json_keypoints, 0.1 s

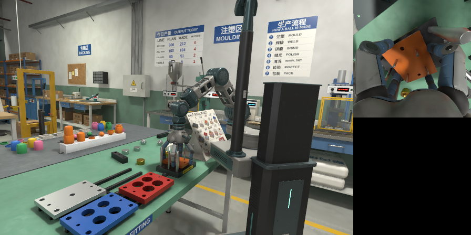R 105 393 850, 1 0 -100, 51 86 0, 119, tips 0 -71 158, 58 0 158, 0 68 158, -59 0 158. Base. Camera -813 650 1207, 96 -26 -15, -25 -97 5
{"arm": {"points": [104.1, 393.5, 970.3, 69.8, 333.4, 850.0, 140.8, 453.4, 850.6], "thumb": [0.0, -70.9, 157.6], "index": [58.4, 0.0, 157.6], "middle": [0.0, 67.6, 157.7], "ring": [-59.2, 0.0, 157.6]}, "base": [0.0, 0.0, 0.000]}

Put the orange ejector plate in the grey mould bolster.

{"arm": {"points": [104.5, 393.6, 972.2, 73.9, 340.0, 852.0, 137.4, 447.3, 852.5], "thumb": [0.0, -48.4, 157.0], "index": [21.7, 0.0, 148.6], "middle": [0.0, 30.9, 152.7], "ring": [-23.5, 0.0, 148.9]}}
